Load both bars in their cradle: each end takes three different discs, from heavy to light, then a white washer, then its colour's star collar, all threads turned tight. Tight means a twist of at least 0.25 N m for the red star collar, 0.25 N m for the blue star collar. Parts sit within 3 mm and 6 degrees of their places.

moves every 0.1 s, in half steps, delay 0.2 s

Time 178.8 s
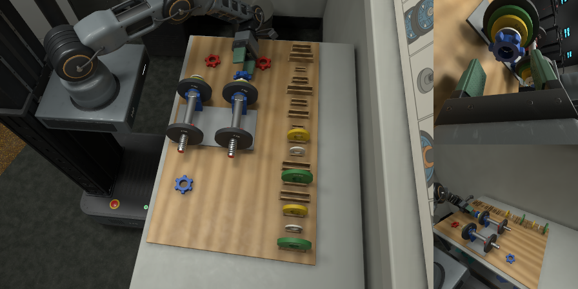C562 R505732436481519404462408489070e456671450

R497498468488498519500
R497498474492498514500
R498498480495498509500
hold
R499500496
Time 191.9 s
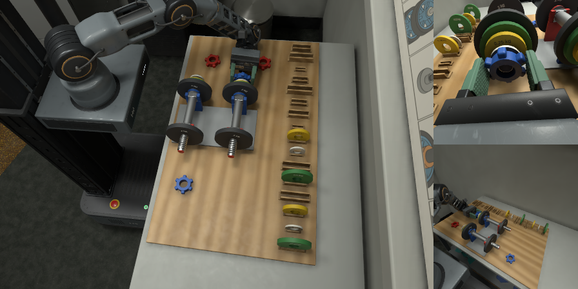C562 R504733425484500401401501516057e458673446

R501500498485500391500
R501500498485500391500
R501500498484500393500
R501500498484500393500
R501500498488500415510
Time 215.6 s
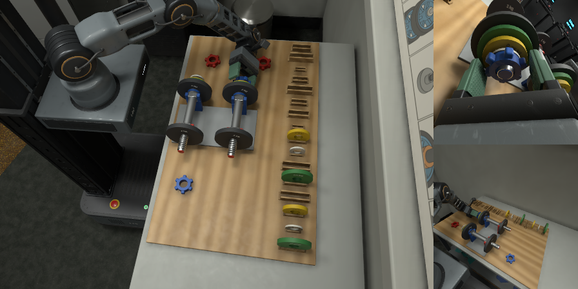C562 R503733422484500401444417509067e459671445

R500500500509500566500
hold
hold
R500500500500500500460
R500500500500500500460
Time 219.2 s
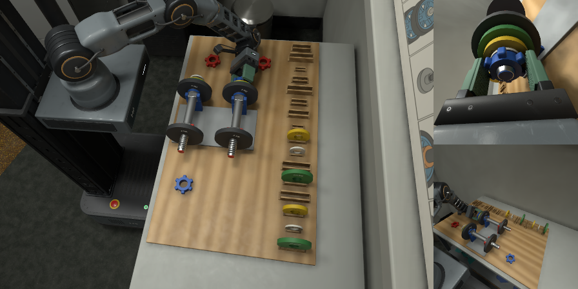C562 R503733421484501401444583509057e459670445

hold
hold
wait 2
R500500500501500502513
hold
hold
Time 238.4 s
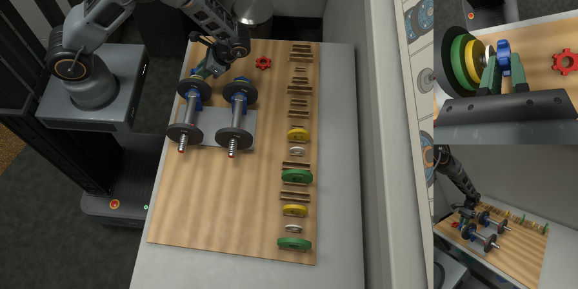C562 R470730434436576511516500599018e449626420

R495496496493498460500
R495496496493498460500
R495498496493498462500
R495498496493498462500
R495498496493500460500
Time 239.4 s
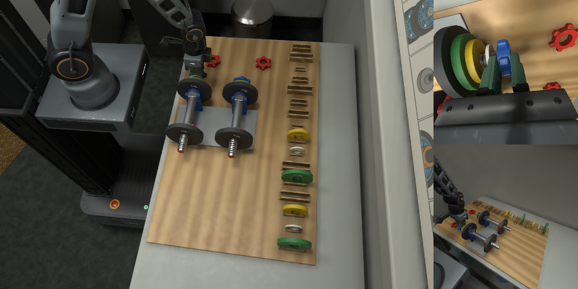C562 R468729434496600502516499599018e426607421

R497500503
R499500504
hold
hold
hold
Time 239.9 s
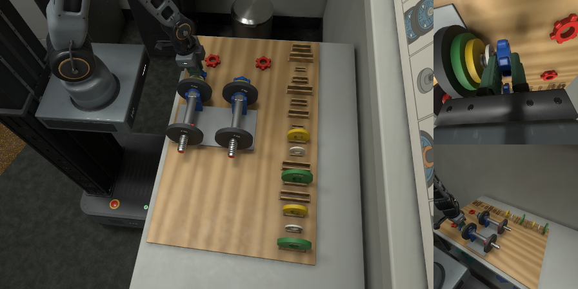C562 R468729434517599498516499599018e422605422

R498500499500500500510
R498500499500500500507
hold
R499500498
R501498498500498500500
R498492499498496501500
R496484501497492503500
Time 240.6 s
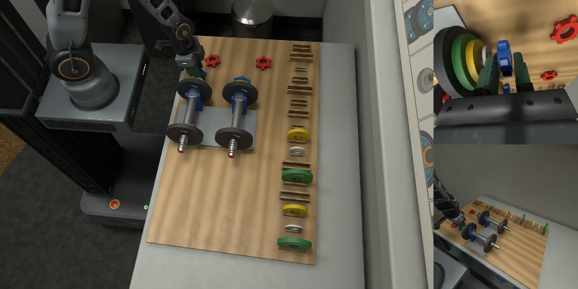C562 R467729434517599498516499599025e421605422

R494476500492484506500
R494472498486474511500
R494472500482462518500
R493472504478454523540
R495472511475444528540
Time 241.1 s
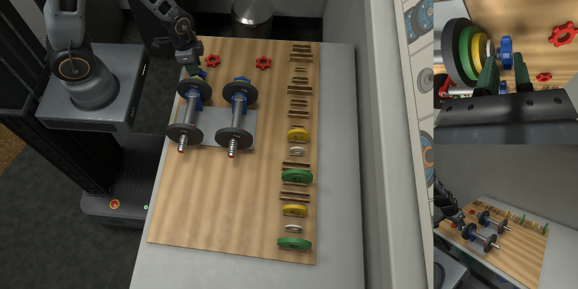C562 R466724434513599494504506600025e418603421

R497476518471436533540
R499486523471432539540
R502496528470430543532
R504502528472430546500
R505506526472428550500
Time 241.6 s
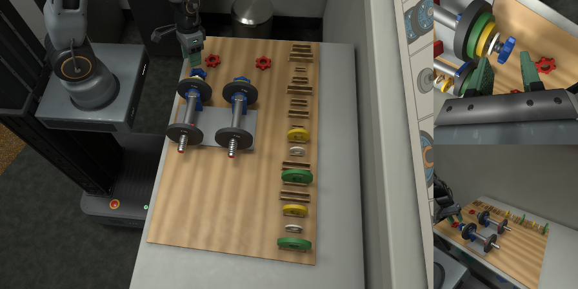C562 R465718437495596473450521584047e419604426

R503510524476432553500
R504512522475434555500
R506516521476436560500
R507518519475440563500
R506522514474444565500
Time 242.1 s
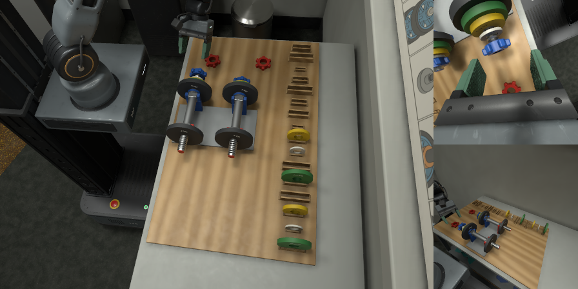C562 R466720444480580443406500533070e430616440

R507526512475448568500
R506530508475452570500
R506532502474456572500
R505532489475462570500
R503528476474468565500
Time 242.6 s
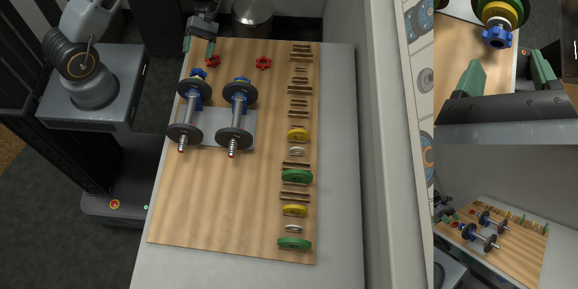C562 R467726448476550417416446492070e439635454

R502522465476476560500
R501516463477482554500
R499510462482486545500
R496504463485490537500
R496500465487492529500
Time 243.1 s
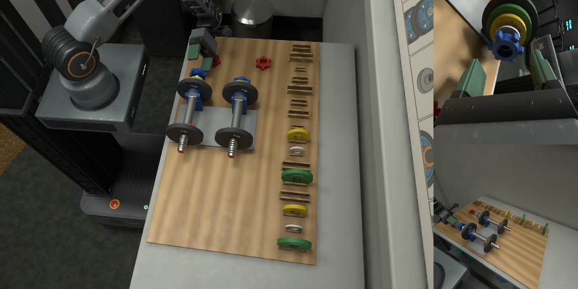C562 R468732442480517403463408492070e445652460

R497500470489496522500
R497498474494498513500
R498498480496498507500
hold
R499500498499500502500
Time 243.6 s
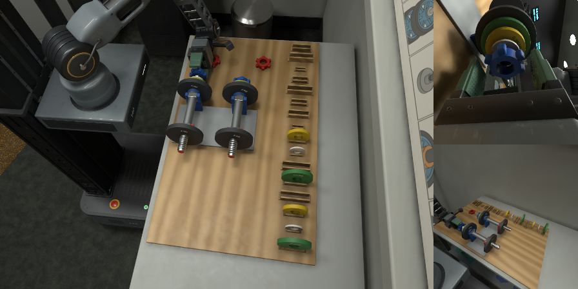C562 R467733434484502401486401500070e447655459

hold
hold
R502502501499500496500
R501502502498500493460
R502502501499500496460
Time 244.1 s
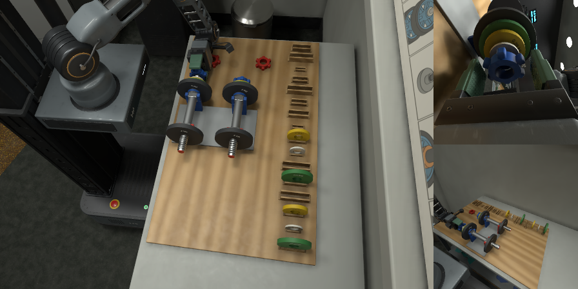C562 R467733432484501401489401501070e447655459

R500500500501500498460
hold
R500500500500500500460
R500500500500500500460
R500500500498500493490
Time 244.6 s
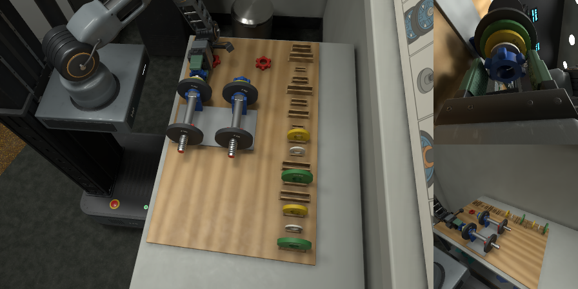C562 R467733432484501401485401501058e447656459

R500500500494500458490
R500500500488500421490
R500500500486500402500
R500500500484500399500
R500500500485500397500
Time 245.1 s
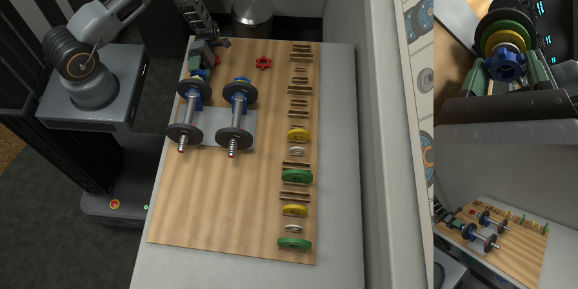C562 R467733432484501401466406505057e447656459

R500500500485500397500
R500500500485500397500
R500500500486500395500
R500500500487498398500
R500500500487498398500
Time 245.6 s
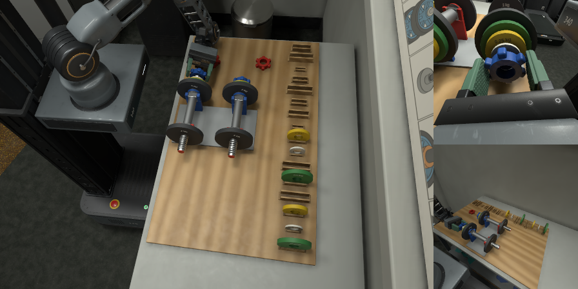C562 R467733432484500401403480516057e447656458

R500500500487498398500
R501500498485498397500
R501500498486498395500
R501500498486498395500
R500500500485498397500
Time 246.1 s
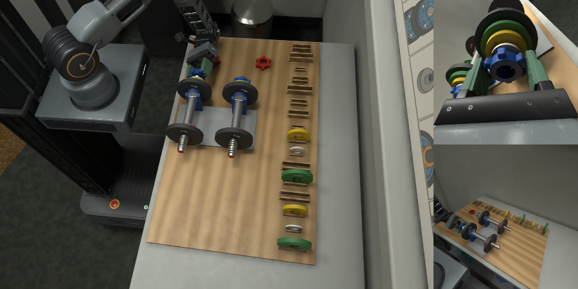C562 R467733432484500401426567512057e448656458

R500500500487498404510
R500500500492498437500
hold
hold
hold
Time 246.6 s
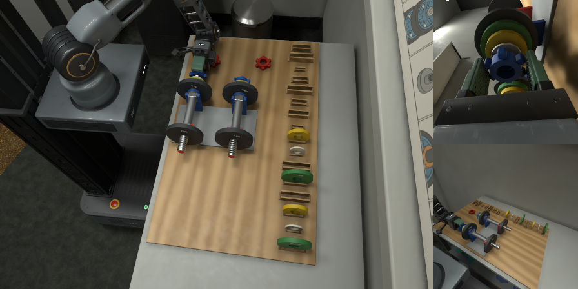C562 R467733431484500401496600501057e448656458

hold
R500500500500500506500
R500500500506500543500
R501500498512500583500
R501500498515500603500
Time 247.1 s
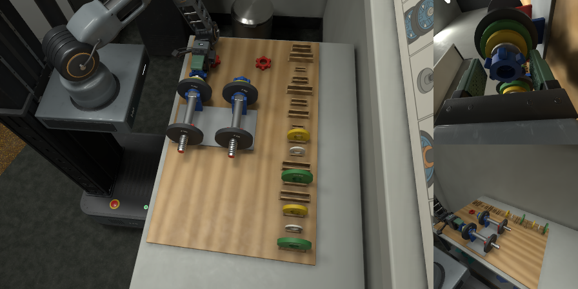C562 R467733432485500401499600501067e447656458

R500500500516500607500
R500500500516500607500
R500500500516500607500
R500500500515500609500
R500500500515500609500
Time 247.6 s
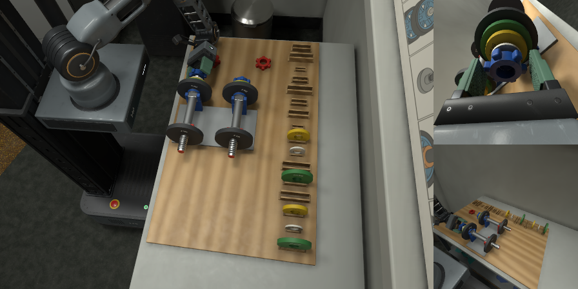C562 R467733431485501401424564512067e447656458

R500500500516500607500
R500500500516500607500
R500500500516500607500
R500500500515500609500
R500500500516500607500
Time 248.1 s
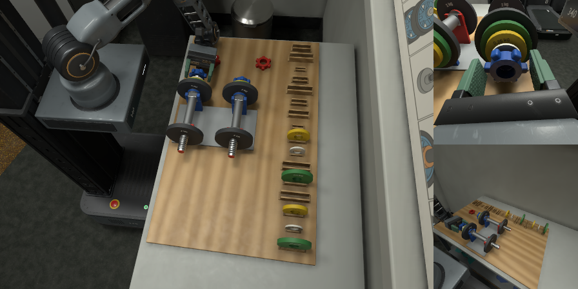C562 R467733431484501401405472515067e447656458

R500500500515500609500
R500500500516500607500
R500500500516500601500
R500498500510500564500
R501500498503500526500
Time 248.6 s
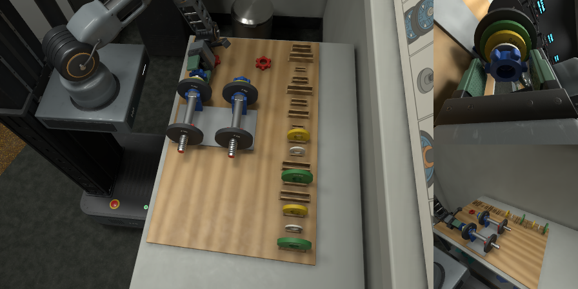C562 R467733432484500401471404504067e447656458

R501500498
R500500500500500500460
R500498500501500498460
R500500500501500498460
R500500500500500500500
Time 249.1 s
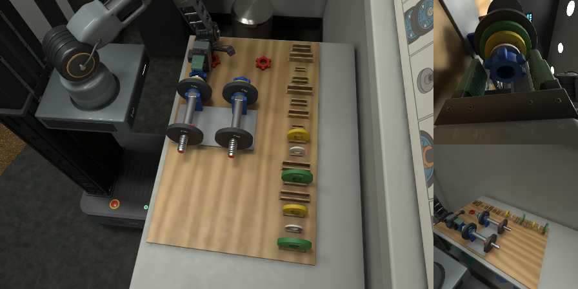C562 R467733431484500401500400500067e448656458

R500500500500500500460
R500500500500500500490
R500500500500500494490
R498500499494500458490
R498500499488500417500
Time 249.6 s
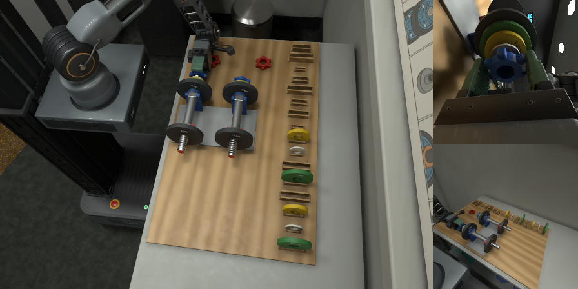C562 R467733431484500401499400500057e448656458

R498500499485500397500
R498500499485500391500
R498500499485500391500
R500500500485498391500
R500500500486498393500
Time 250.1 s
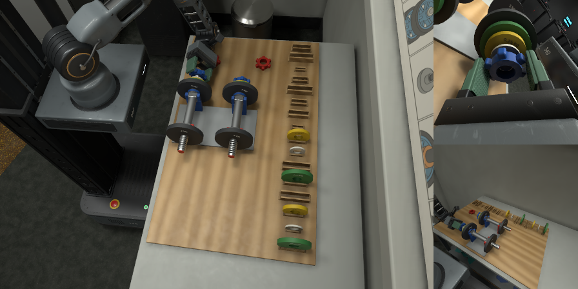C562 R467733431484500401430430511057e448656458

R501500498486498393500
R501500498485498391500
R501500498485498391500
R501500498486498393500
R501500498485498391500
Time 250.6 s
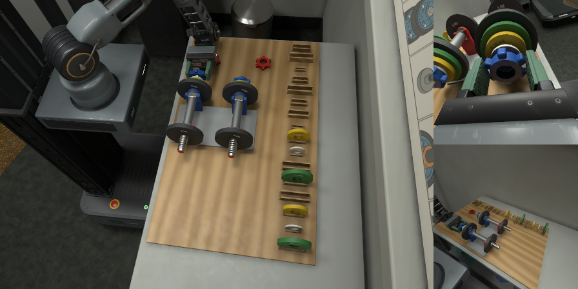C562 R467733431484500401402511516057e448656458

R501500498485498391500
R501500498485498391500
R501500498484498393500
R501500498486498400500
R501500498491498434500
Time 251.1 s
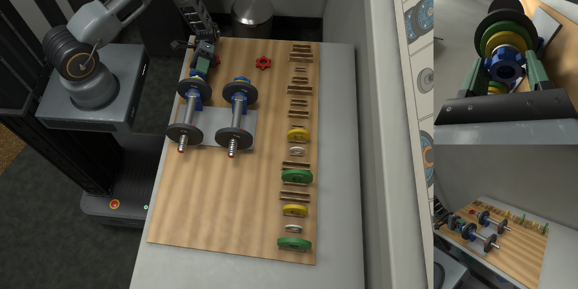C562 R467733431483500401463593507057e448656458

hold
hold
hold
R502500501500498500510
hold
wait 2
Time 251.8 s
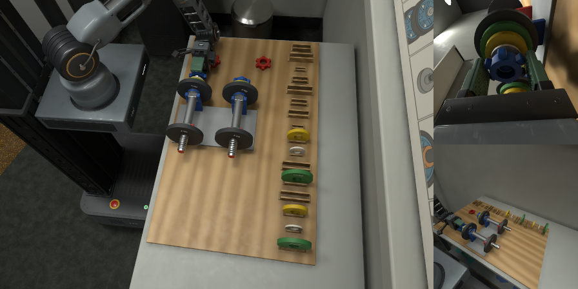C562 R467733431483500401501600500057e448655458

hold
hold
R500500500503498524500
R500500500509500566500
R498500499513500596500
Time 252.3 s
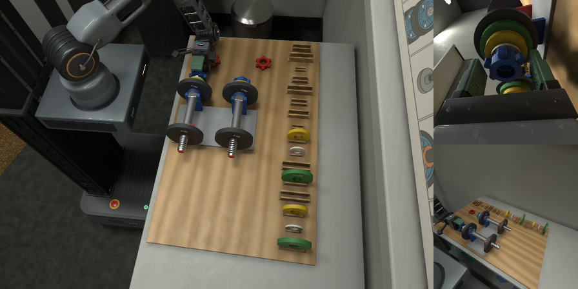C562 R467733431484500401499600501067e448655458

R501500498516500605500
R501500498516500607500
R500500500516500607500
R500500500515500609500
R500500500516500607500
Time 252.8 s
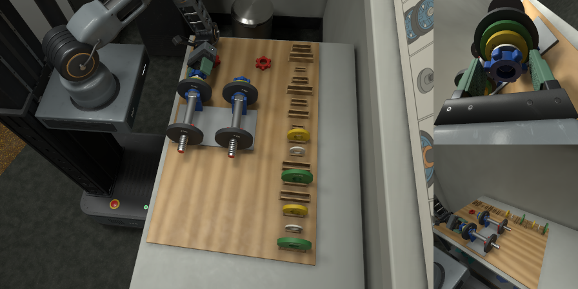C562 R467733431485501401424564512067e448655458

R500500500516500607500
R500500500516500607500
R500498500516500607500
R500500500516500607500
R500500500516500607500
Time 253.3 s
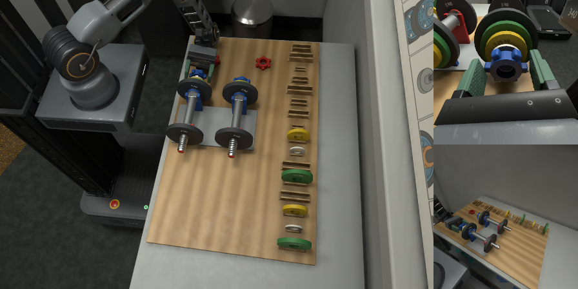C562 R467733431484501401405471515067e448655458

R500500500515500609500
R500500500516500607500
R498500499516500607500
R500500500512498583500
R500500500506498543500
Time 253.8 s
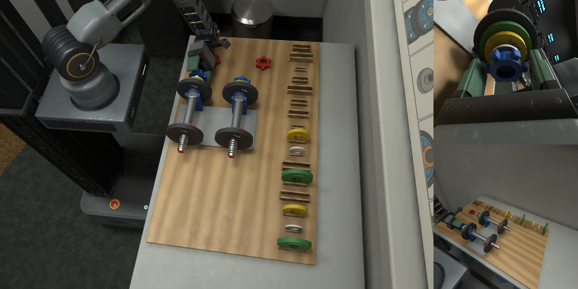C562 R467733431484500401462408506067e448656458

hold
hold
R500500500501500498460
R500500500500500500460
R501500498500500500460
R501500498500500500460
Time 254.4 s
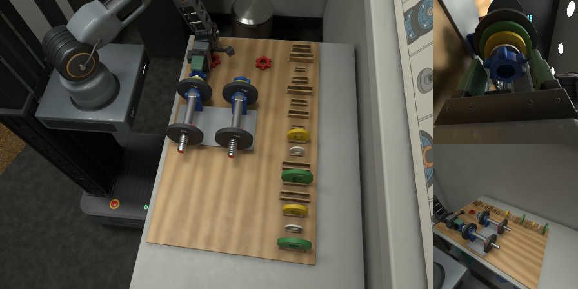C562 R467733431485500401500400500067e448655458

R501500498500500500490
R500500500500500500490
R501500498497500476490
R501500498492500435500
R501500498487500404500
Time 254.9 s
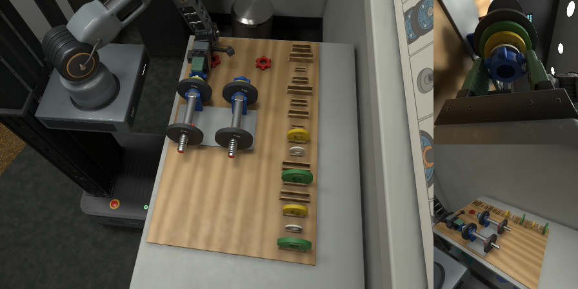C562 R467733431485500401498400500057e448656458

R501500498486500393500
R501500498487500392500
R501500498487500392500
R501500498487498392500
R501500498486498393500
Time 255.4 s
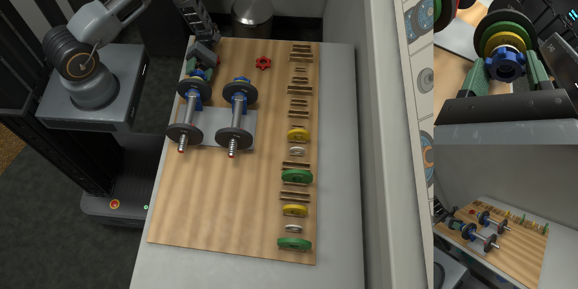C562 R467733431484499401423437513057e448656458

R501500498486498393500
R501500498487498392500
R501500498487496392500
R501500498485496391500
R501500498485498391500
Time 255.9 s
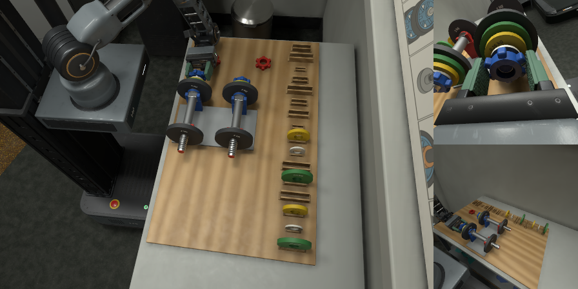C562 R467733430483500401403520516057e448656458

R501500498484498393500
R501500498484498393500
R501500498484498393500
R501500498488498415510
R501500498494498457500
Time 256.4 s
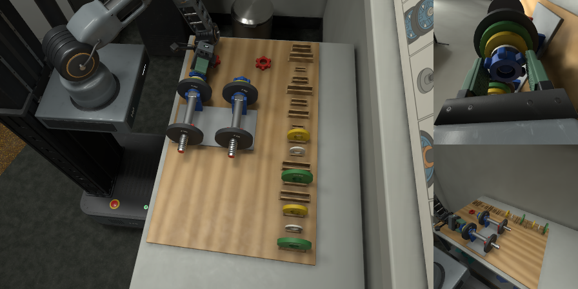C562 R467733430484501401472596505057e448655458

R501500498498498487500
hold
hold
hold
R500500500503500524500
R500500500509500566500
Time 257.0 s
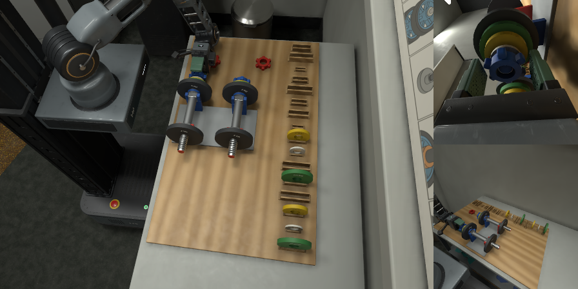C562 R467733430484500401501600500067e448655458

R500500500515500596500
R500500500516500607500
R500500500516500607500
R500500500516500607500
R500500500516500607500
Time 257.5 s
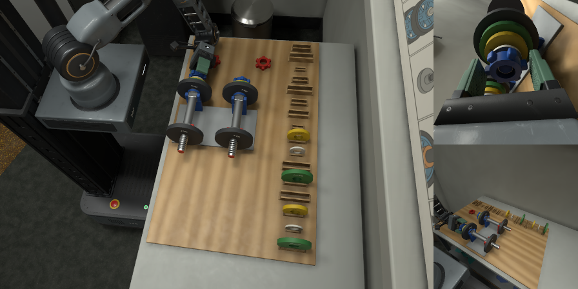C562 R467733430484501401454588508067e448655458

R500500500516500607500
R500500500515500609500
R500498500516500607500
R500500500516500607500
R500500500516500607500
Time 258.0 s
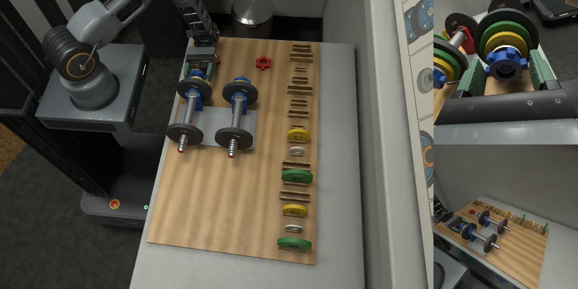C562 R467733430484501401401500516067e448655458

R500500500515500609500
R500500500515500609500
R500500500516500607500
R500500500516500607500
R500500500512500583500
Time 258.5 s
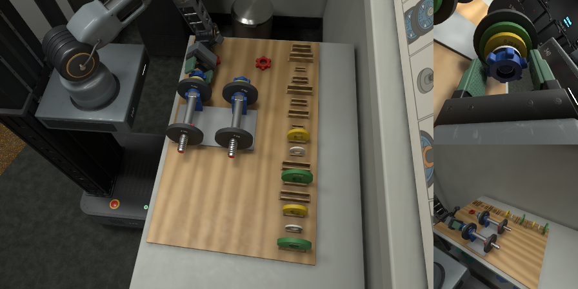C562 R467733430484500401445417509067e448655458

R498500499508500544500
hold
hold
R501500498499500498460
R501500498501500498460
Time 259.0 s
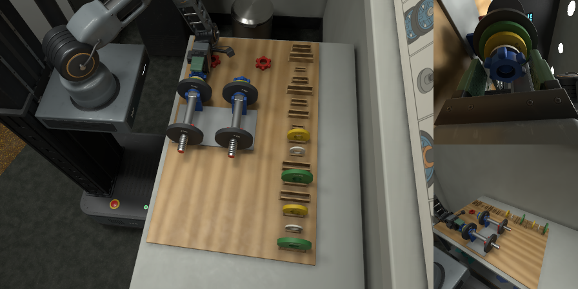C562 R467733430484501401500400499067e448655458

R500500500500500500460
hold
R500500500500500500460
R500500500500500500490
R500500500497500476490
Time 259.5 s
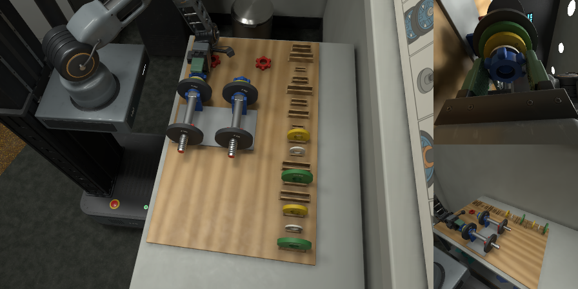C562 R467733430484501401500400500057e448655458

R500500500491500434490
R500500500487500404500
R500500500484500395500
R500500500484500393500
R500500500484498393500
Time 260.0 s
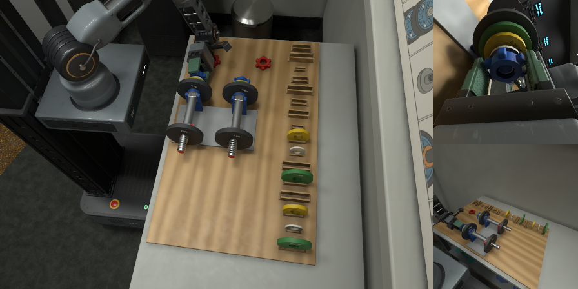C562 R467733430484500401470405504057e448655458

R500500500484498393500
R500500500485498391500
R500500500486498393500
R500500500486498393500
R500500500485498391500
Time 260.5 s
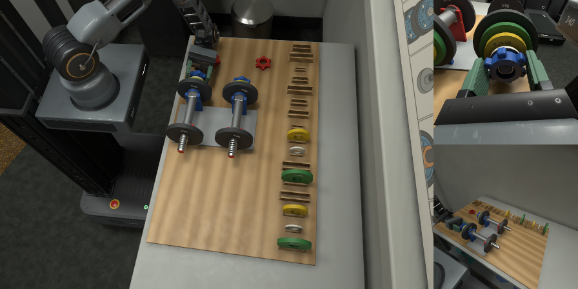C562 R467733430484500401403482516057e448655458

R500500500485498391500
R500500500484498393500
R500500500484498393500
R500500500485498391500
R500500500484498393500
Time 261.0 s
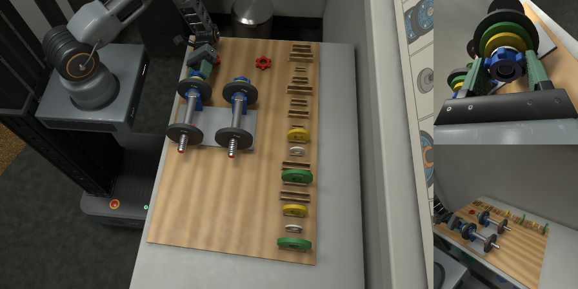C562 R467733429484500401431571512057e448655457

R500500500488498415500
R500500500494498457500
R500500500498498487500
hold
R500500500500498500500
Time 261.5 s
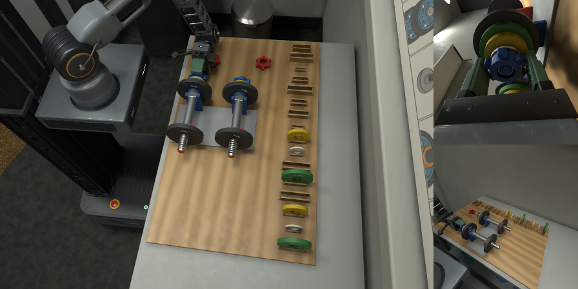C562 R467733429484500401500600500057e448655457

R500500500500498500510
hold
hold
hold
hold
hold
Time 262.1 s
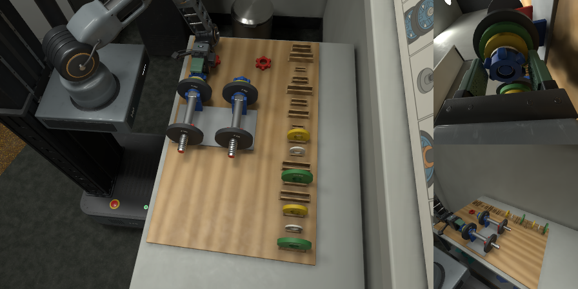C562 R467733429484500401501600500067e448655457

R500500500503500524500
R500500500509500566500
R500500500515500596500
R500500500516500607500
R500500500516500607500
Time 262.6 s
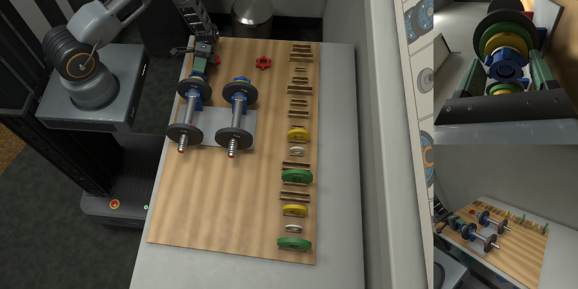C562 R467733429484500401472596505067e448655457

R500500500515500609500
R500500500516500607500
R500500500516500607500
R500500500516500607500
R500498500515500609500
